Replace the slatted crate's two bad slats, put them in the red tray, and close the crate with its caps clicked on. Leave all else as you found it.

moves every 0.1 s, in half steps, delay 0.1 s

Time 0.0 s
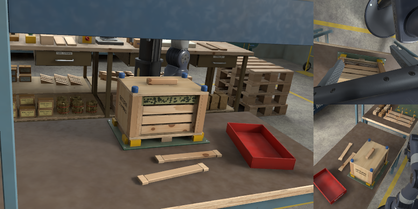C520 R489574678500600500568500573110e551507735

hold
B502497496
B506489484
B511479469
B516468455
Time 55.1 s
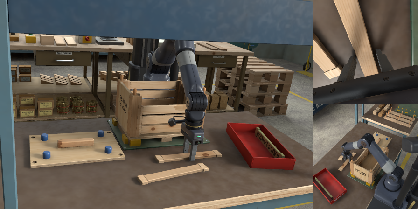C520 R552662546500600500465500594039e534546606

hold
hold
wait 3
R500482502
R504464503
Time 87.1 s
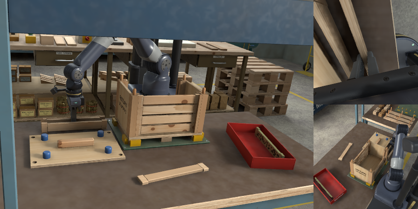C520 R425659595500600500465500594011e465536633

hold
R500500500
hold
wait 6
R500500500500500500511
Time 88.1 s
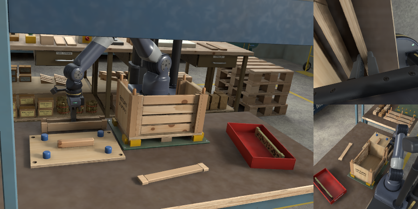C520 R425659594500600500465500594011e465536633

hold
hold
R502496502
R502494502500500500506
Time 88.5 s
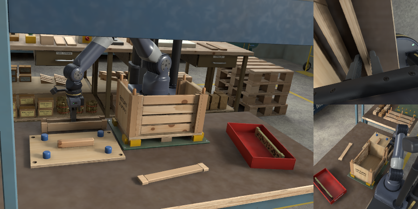C520 R425659594500600500465500594022e465536633

R502490500
R502476500
R506444503
R515416506
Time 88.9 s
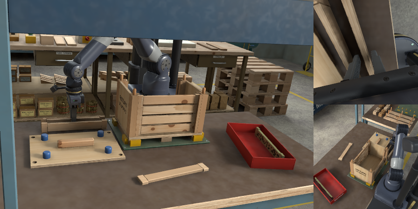C520 R425653595500600500465500594028e468533635

R534404512
R551406517
R559412520
R561416520
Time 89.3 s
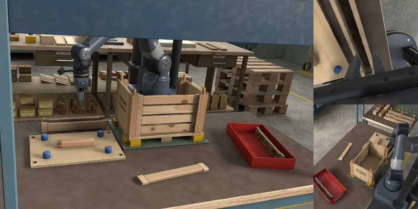C520 R434633598500600500465500594028e481520645

R565414521
R566414523
R564414524
R565416521
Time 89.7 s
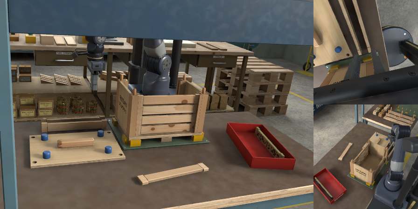C520 R448614603500600500465500594028e496511657

R570420523
R576428526
R585442529
R593458530
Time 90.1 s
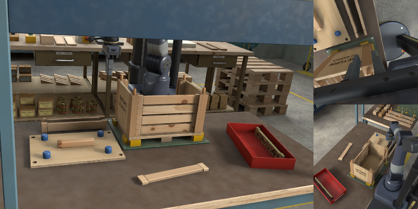C520 R465598609500600500465500594028e511507672

R599476531
R599490533
R604496534
R604500534
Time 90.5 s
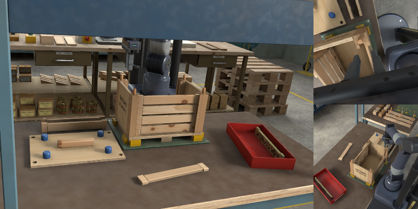C520 R486595616499600500465500594028e520508688

R604502534
R597508531
R576530524
R552556515
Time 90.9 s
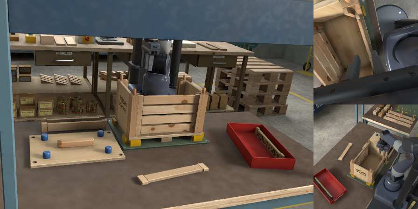C520 R506597623499600500465500594028e519510702

R529584506
R510602501
R500608498
R498606498
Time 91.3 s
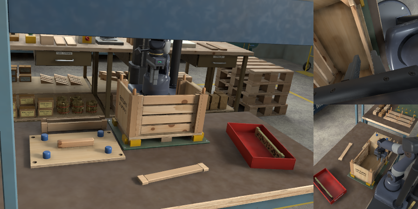C520 R510618624500600500465500594028e516508690

R500596500
R500584500
R500562500
R498536498
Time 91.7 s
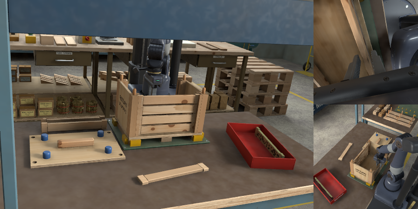C520 R510636624500600500465500594028e514507671

R500516500
R500504500
hold
R498498500500500500472
hold
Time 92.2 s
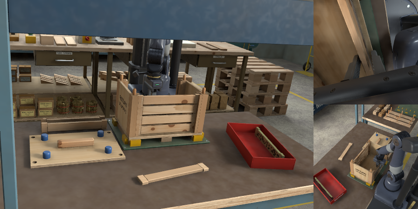C520 R510638624500600500465500594028e514507668

R500500500
hold
hold
hold
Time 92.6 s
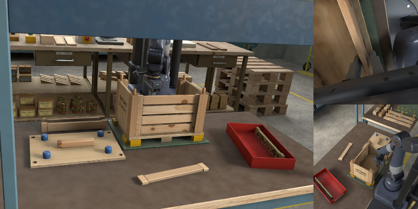C520 R510638624500600500465500594015e514507668

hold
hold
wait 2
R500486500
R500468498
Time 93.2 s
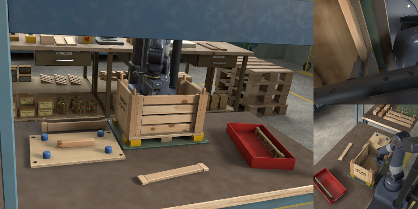C520 R510638624500600500465500594011e514507669

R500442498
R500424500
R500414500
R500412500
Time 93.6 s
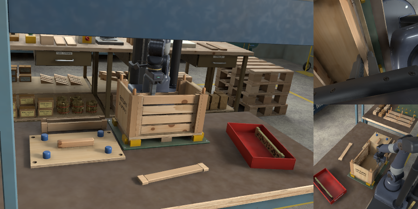C520 R510625624500600500465500594012e516507687

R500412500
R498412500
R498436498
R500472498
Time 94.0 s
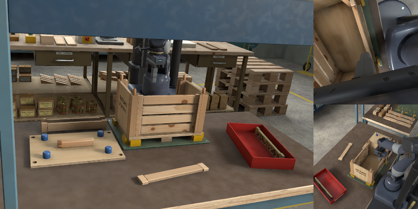C520 R510606624500600500465500594000e517510700

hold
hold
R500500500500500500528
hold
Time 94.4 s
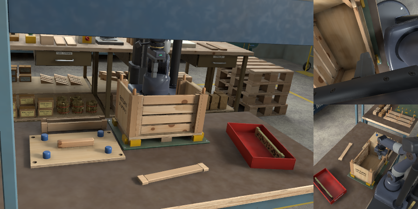C520 R510604624500600500465500594000e517510700

hold
hold
hold
hold
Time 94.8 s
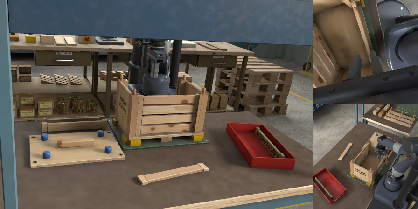C520 R510604624500600500465500594028e517510700

R498504498
R498516498
R500538500
R500562500
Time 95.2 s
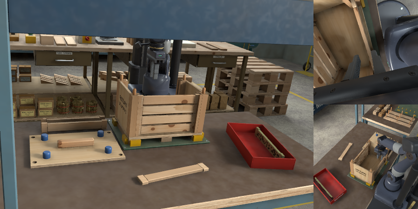C520 R510607624500600500465500594028e517509697

R500582500
R500594498
R502594498
R502580500
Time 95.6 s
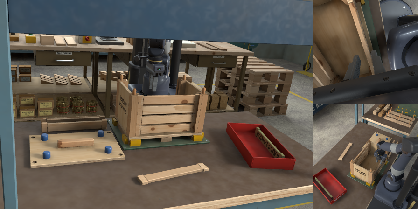C520 R510625624500600500465500594028e515507681

R500564502
R498544500
R500528500
R500512500
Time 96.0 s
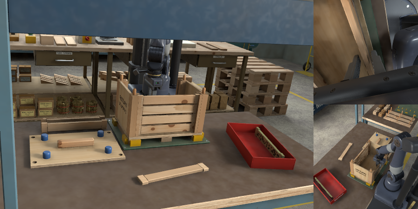C520 R510638624500600500465500594028e514507668

hold
hold
R500498500500500500472
hold
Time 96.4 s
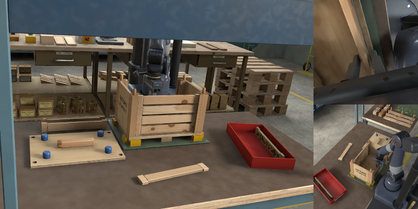C520 R510639624500600500465500594025e514508668

hold
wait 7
R500502498
hold
hold
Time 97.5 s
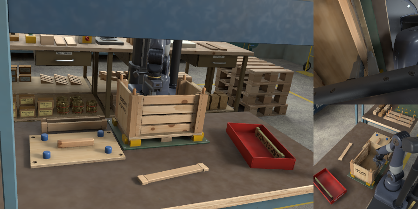C520 R510638624500600500465500594011e514508667

R500488500
R500474502500502500500
R500458502
R500446502
R500442500
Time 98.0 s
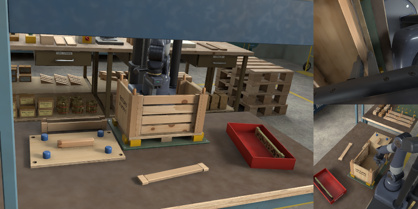C520 R510632624500600500466500594011e515507678

R498442500
R498442500
R500444500
R500444500
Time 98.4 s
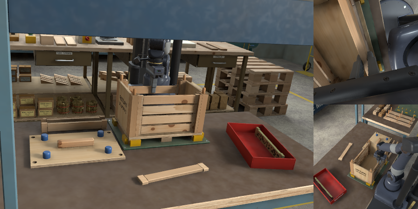C520 R510619624500600500466500594011e516508691

R500444500
R500444500
R500444500
R498444500
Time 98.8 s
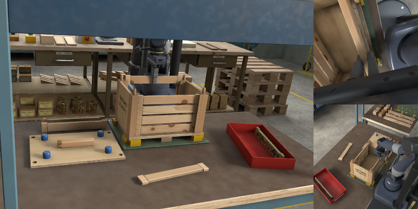C520 R510607624500600500466500594011e517510700

R498444498
R500454498
R500466500
R500482500
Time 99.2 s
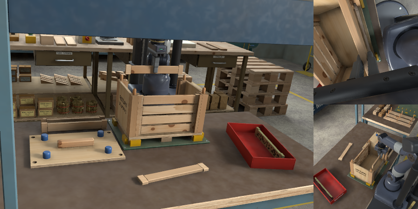C520 R510596624500600500466500594011e517511704

hold
R500500498
hold
R498498498
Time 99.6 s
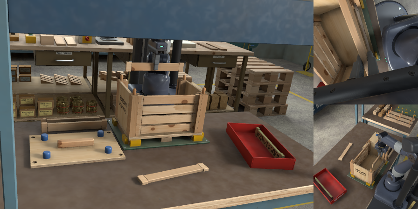C520 R510595624500600500466500594011e517511704

R490490497
R475482495
R444486487
R415494481
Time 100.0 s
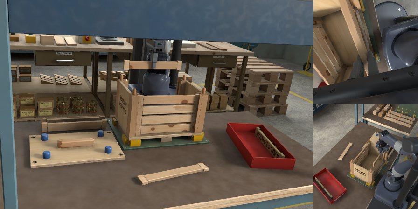C520 R504592623500600500466500594011e520510702

R396498478
R392498476
R390500476500498502500
R388500477
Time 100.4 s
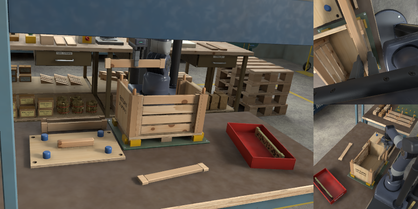C520 R482592618501600500466500594011e520508688

R388500477
R388500475
R390500475
R392504476
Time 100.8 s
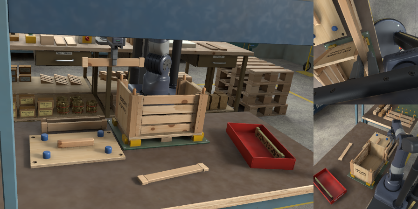C520 R458592612501600501465500594011e510507673

R394516478
R400534479
R415560481498498500500
R433582485
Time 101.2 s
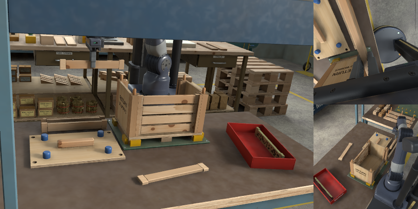C520 R437599608501600500465500594011e495511661

R452598488
R464606491
R471608492500500502500
R473606492
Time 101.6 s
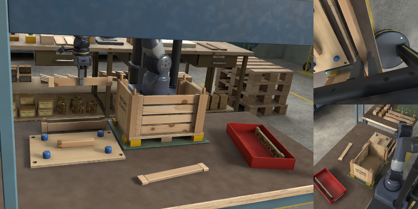C520 R428622606501600500464500593011e482517651

R473606494
R473606496
R479604495
R485598496
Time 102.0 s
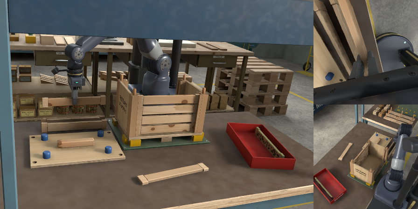C520 R422645604501600500464500593011e469527643

R494578499
R500558500
R502538500
R502526502
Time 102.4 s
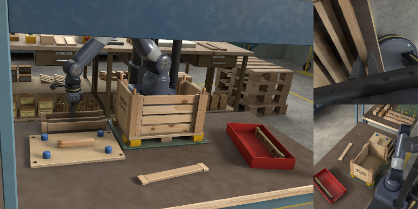C520 R421659604501600500464500593011e463535638

R500510502
R502504502
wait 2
R500498500
hold
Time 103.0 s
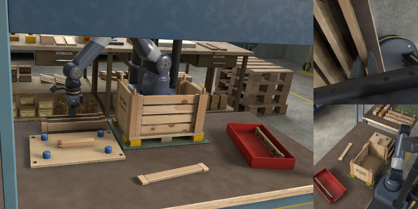C520 R421660604500600500464500593011e463535637

hold
hold
R502500502500500500511
hold
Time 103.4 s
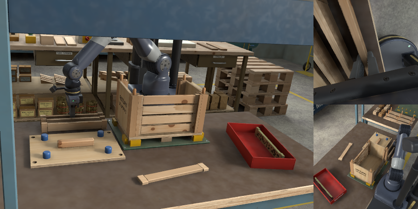C520 R421660604500600500464500593013e462535637

hold
hold
R502498500500500500506
R502488500
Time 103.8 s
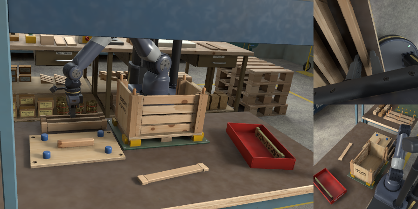C520 R421660604500600500464500593026e462535637

R502476500
R504450501
R510420503
R527406506
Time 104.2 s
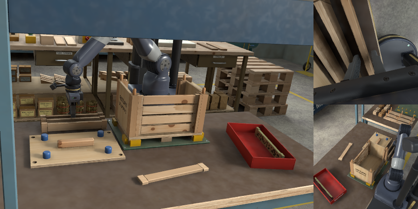C520 R422652604500600500464500593028e468529641

R546408510
R558410512
R564412514
R567414515
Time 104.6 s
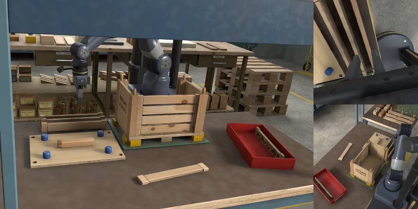C520 R432632606500600500464500593028e483517650

R567414515
R566416513
R566416513
R571420515
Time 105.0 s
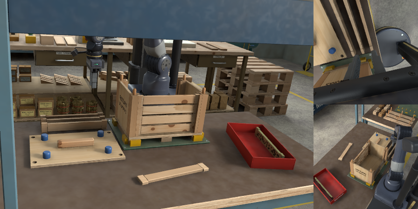C520 R446614609500600500464500593028e499510662

R575424516
R583434517
R591450518
R600468521
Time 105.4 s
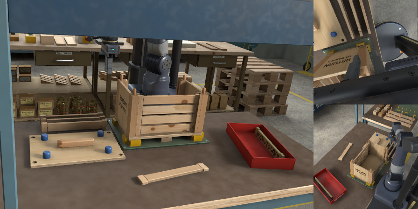C520 R463598613500600500464500593028e514507676

R604484522
R608494522
R606500520
R608500522
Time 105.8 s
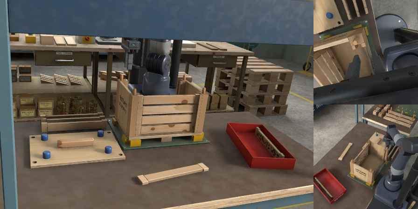C520 R486595618499600500464500593028e521508692

R606502520
R591518518
R568540513
R543570506
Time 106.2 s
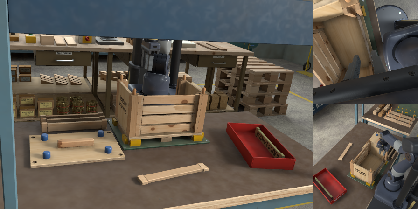C520 R506598623499600500464500593028e518510702

R518594500
R504606497
R500608498
R500608498
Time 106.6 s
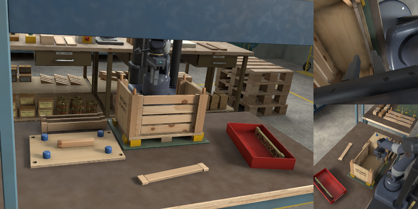C520 R510618624500600500464500593028e516507688

R500608500
R500600500
R498590500
R498570498
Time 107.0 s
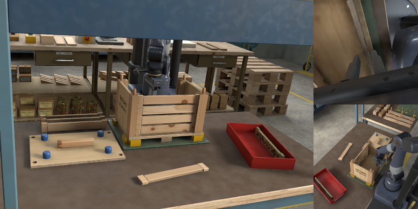C520 R510641624500600500464500593028e513509661

R500546498
R500524500
hold
hold
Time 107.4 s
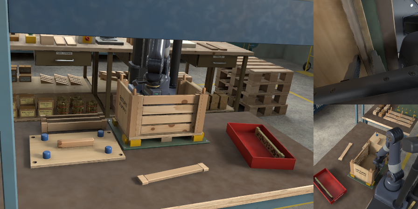C520 R510650624500600500464500593028e512511651

R500500500500500500472
R500500500
hold
hold
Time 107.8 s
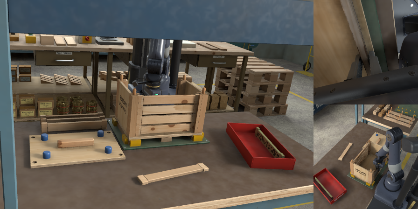C520 R510650624500600500464500593012e512511651

hold
hold
R498484500
R498468502500502500500
R500452502
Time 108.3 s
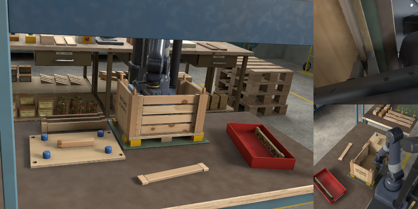C520 R510648624500600500465500594011e513510656

R500442502
R500440502
R500438500
R500436500
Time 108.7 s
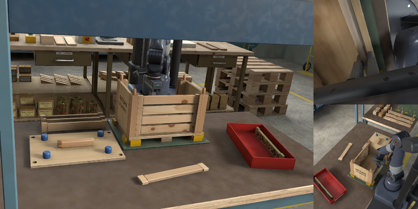C520 R510635624500600500465500594011e514507674

R498436500
R498438500
R500438500
R500438500
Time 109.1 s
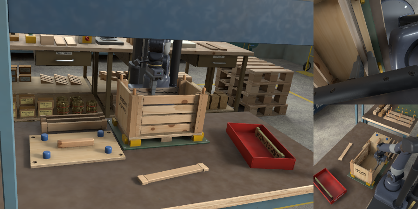C520 R510622624500600500465500594011e516508689

R500440500
R500438500
R498438500
R498438500
